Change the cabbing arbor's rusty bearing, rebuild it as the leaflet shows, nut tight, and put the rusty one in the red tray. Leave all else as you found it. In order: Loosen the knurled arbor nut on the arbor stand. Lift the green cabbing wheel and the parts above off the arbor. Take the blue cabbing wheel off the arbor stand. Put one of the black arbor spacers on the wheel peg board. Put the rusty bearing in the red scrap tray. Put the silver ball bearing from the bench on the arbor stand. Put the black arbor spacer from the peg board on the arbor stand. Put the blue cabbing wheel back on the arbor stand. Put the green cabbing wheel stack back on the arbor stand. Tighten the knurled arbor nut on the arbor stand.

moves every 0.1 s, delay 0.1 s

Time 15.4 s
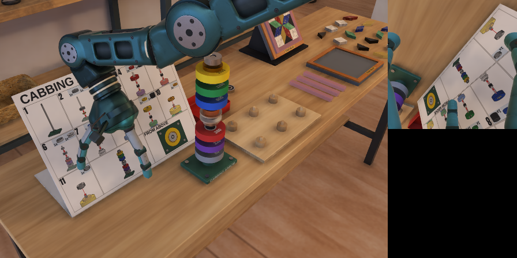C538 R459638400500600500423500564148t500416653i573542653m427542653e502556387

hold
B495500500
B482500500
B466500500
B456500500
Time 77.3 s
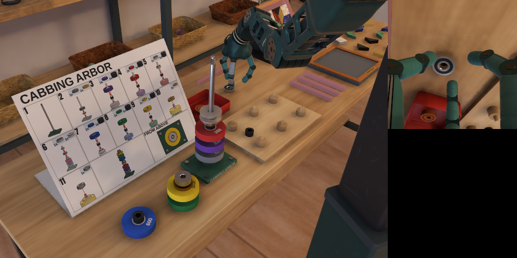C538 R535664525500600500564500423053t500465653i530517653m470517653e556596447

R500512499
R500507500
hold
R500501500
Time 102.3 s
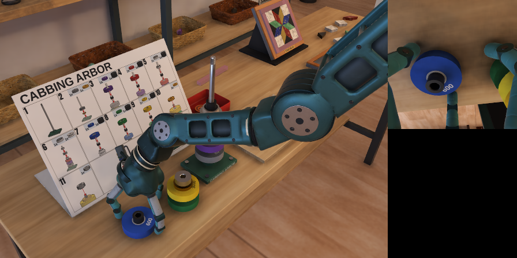C538 R471669387500600500600500509099t500442652i550529652m450529653e542580364

Rt500506500i495497500m505497500
Rt500512500i490494500m509495500
Rt500512500i490494500m510494500
Rt500511500i490494500m510494500
Rt500502500i497498500m504498500
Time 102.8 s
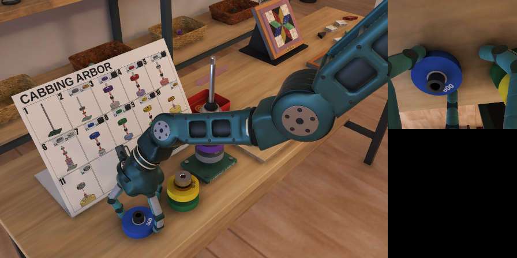C538 R471669387500600500600500509083t500451653i542524652m456526653e542580364

Rt500508498i491495498m513493498
Rt500515497i485491496m521488495
Rt500517496i484491495m523487494
Rt500521496i486492496m526485494
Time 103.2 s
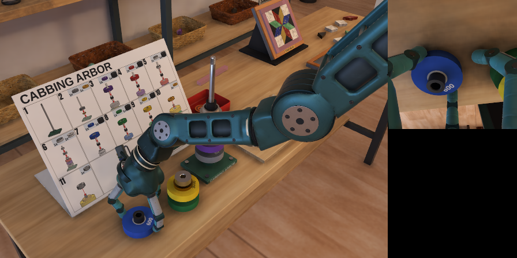C538 R471669387500600500600500509073t500452652i531518651m457525653e542580364

R500499500m525486494
R500494500i497498499
R500486500
R503474504500501500500
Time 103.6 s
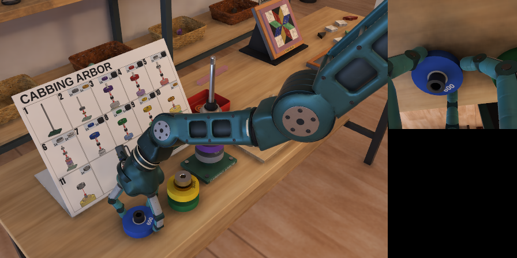C538 R471668387500600500600500509062t500452652i518511647m457525652e542580364

R509461509500502500500
R514453515500504500500
R518451519500505500500
R519452521500506500500
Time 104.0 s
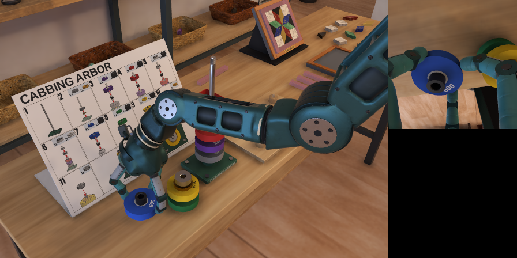C538 R474654390500600500600500506062t500452652i518511647m457525652e550584362

R519452522500506500500
R519452522500506499500
R519451522500506499500
R519451522500506499500
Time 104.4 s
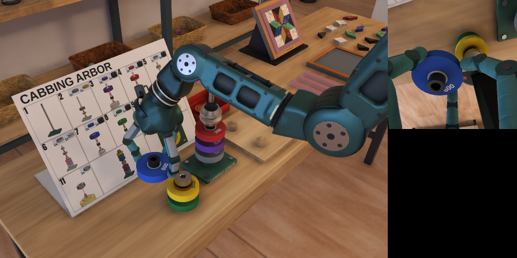C538 R482634398499600500600501498062t500452652i518511647m457525652e555586362

R519450522499506499500
R518450523499506499500
R518451523500506500500
R519452523500506500500
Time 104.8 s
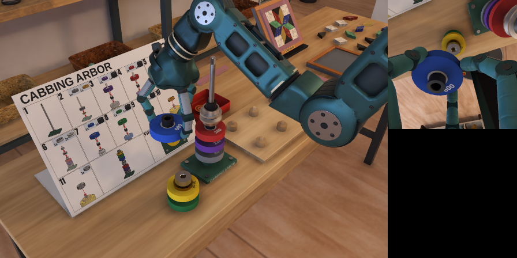C538 R490614407500600500599500489062t500452652i518511647m457525652e555585367

R520452523500506499500
R522455526500507499500
R526460530500508499500
R530468535500509500500
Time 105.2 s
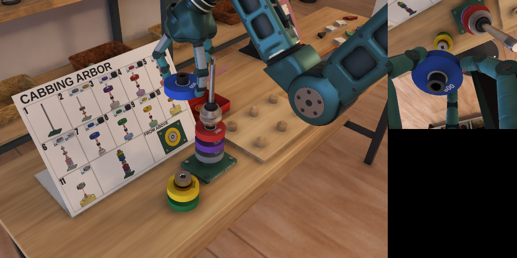C538 R499595416499600500598501480062t500452652i518511647m457525652e551581377

R532476538499510500500
R530485534499509500500
R524492527500507499500
R515497516501504499500
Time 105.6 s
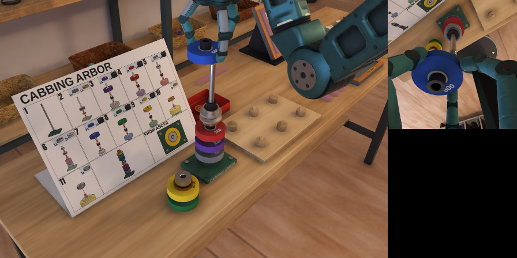C538 R511585430499600500594501467062t500452652i518511647m457525652e554576387

R506499507
hold
hold
R498506500499501501500
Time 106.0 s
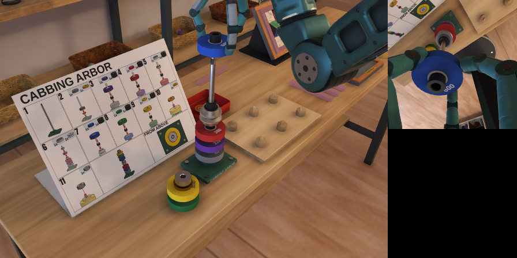C538 R515584435500600500593500464062t500452652i518511647m457525652e555575390

R497512500
R498514500
R499511500
R500510500
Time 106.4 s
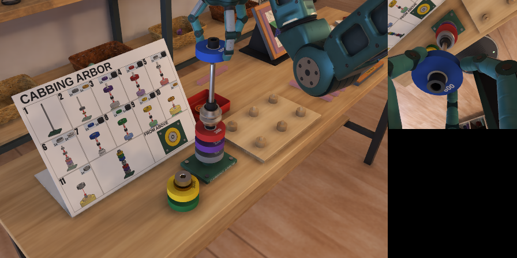C538 R515588435499600499593501463062t500452652i518511647m457525652e556576388

R500512499499500501500
R500517500498500502500
R501522501497500504500
R501529501495500507500
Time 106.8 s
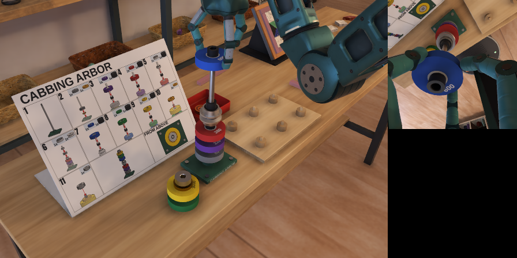C538 R514594435498600498593501463062t500453652i518511647m457525652e558578386

R501534501493500510500
R501537501491500511500
R501537501491500511500
R500533501494500509500
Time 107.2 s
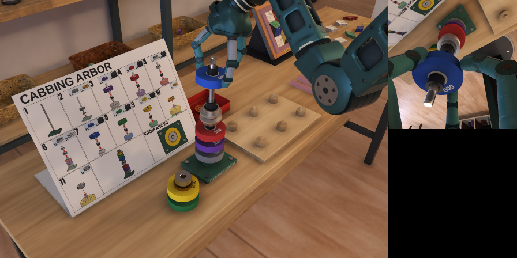C538 R515607435486598489592509463062t500453652i518511647m457525652e564582382

R500528500496500505500
R500520500498500502500
R499513500
R499507500
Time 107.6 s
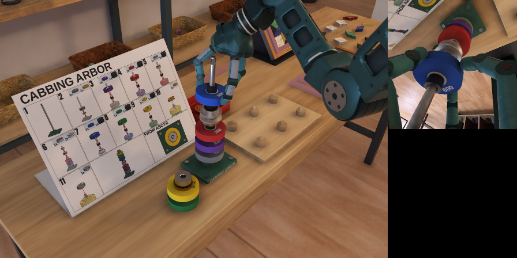C538 R515618435478596482592514462062t500453652i518511647m457525652e567584380

hold
hold
R500500500
Rm526486494
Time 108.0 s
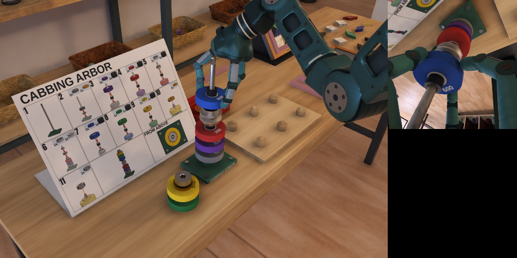C538 R515619435478596482592514462062t500453652i518511647m457525652e568584379

hold
Rm526486494
Rm526486494
Rm526486494
Rm526487494
Rm526487494
Rt500519496m525487494
R500500500500499500500t500509498m512494498
R499501500t500499500m500500501
R499501501500498500500i501501500m499500500
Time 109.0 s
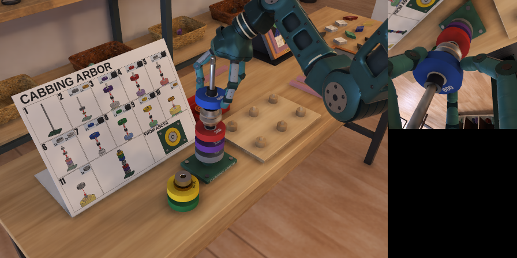C538 R515619435478596482592514463063t500452652i518511647m457525652e568584379

R499501501500497500500t500499500i502501500m499501500
R499498500500499500500t500498500i503502500m499501500
R500493499500502500500t500497500i503502501m498501500
R500487499500503500500t500491500i515509504m493504500
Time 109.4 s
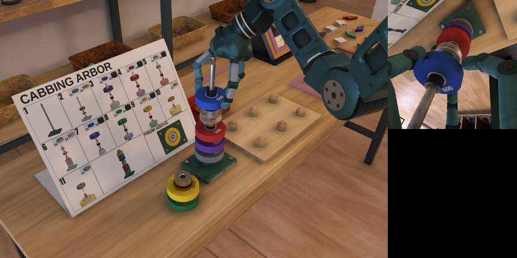C538 R514619435478596482592514465068t500450652i521512647m454527653e567583380

R499483499i523513505m492505500
R492481498501498500500t500496500i522513504m495503500
R483480497502494499500t500501500i515509501m500500499
R472481494504489497500m503498499
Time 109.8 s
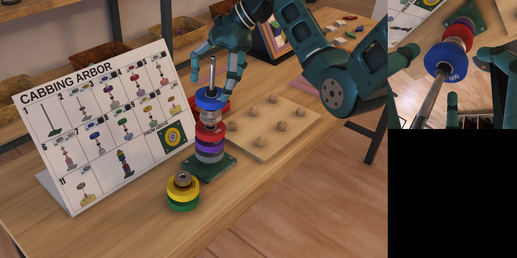C538 R513612434478596483592514465096t500442652i543525652m447531653e566583381

R465482490505485497500t500501500i504502500m504498500
R464486485506483497500
R466490480506483497500
R470496475506484496500
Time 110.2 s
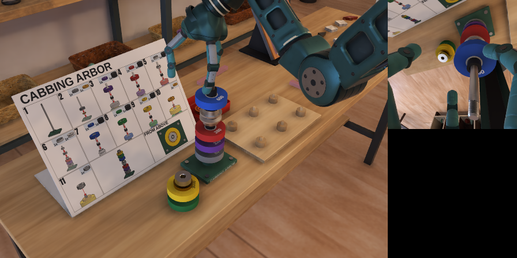C538 R499606430486598486598512486096t500444652i548528652m451528653e558579385

R474500472506484496500
R481510471506484497500
R487521471505486498500
R495534472504488498500
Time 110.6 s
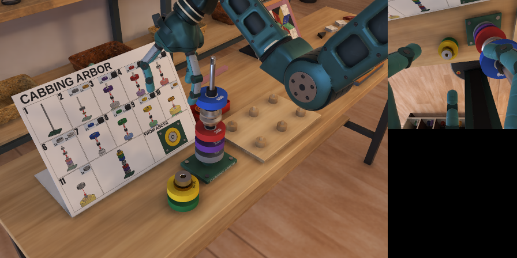C538 R490608419494600493599506509096t500444652i548528652m451528653e551578381

R501543475503491498500
R506548477502493499500
R508549477502493499500
R507548477503493499500
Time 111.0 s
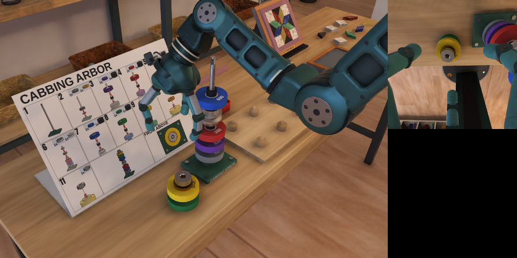C538 R490625409498600496598503522096t500444652i548528652m451528653e554583372

R507548478503493499500
R506541481502494499500
R504530486501496499500
R502517492501498500500
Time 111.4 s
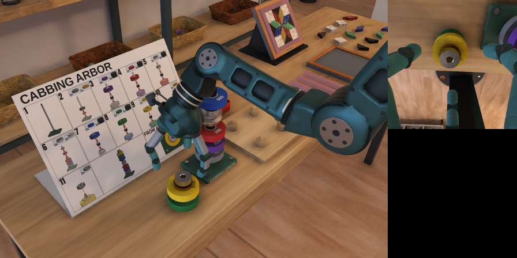C538 R493643401500600499595500531096t500444652i548528652m451528653e560587364

hold
R501501499
hold
R500500500i499500500
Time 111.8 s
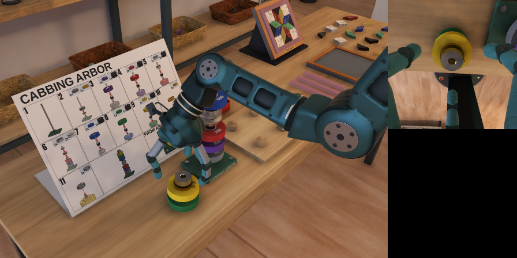C538 R493646399500600500595500532096t500444652i548528652m451528653e561588363

R500507500500499500500t500502500i497498500m503498500
R500517500t500508500i489494500m510494500
R500527500t500504500i496497500m504498500
R500532501t500499500i502501500m498501500
